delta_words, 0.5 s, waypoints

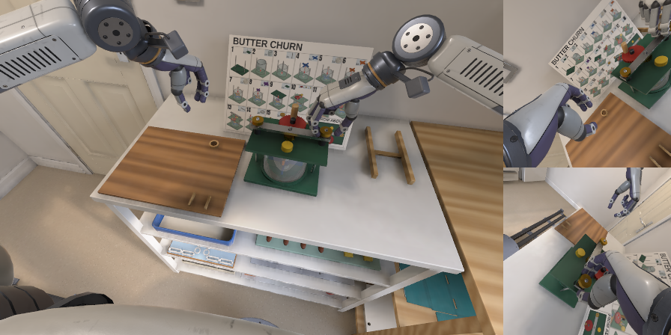R 181 353 404, 0 100 -1, -99 0 15, 31, tips 15 23 124, 24 70 125, 6 70 125, -10 40 66, -21 39 59. L -135 299 444, 0 100 0, -51 0 -86, 30, tips 15 -24 124, 24 -69 125, 6 -70 126, -10 -40 66, -21 -39 59. Base. Head 12 51. Camera 530, 0 77 64, 100 0 0

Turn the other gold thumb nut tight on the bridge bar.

R left 2 ccw 33 close 4t499503500i499499500m500499500r500500500l500500500 L left 1 tipaway 0 open 1t500500500i500500500m500500500r500500499l500500500 B500500500
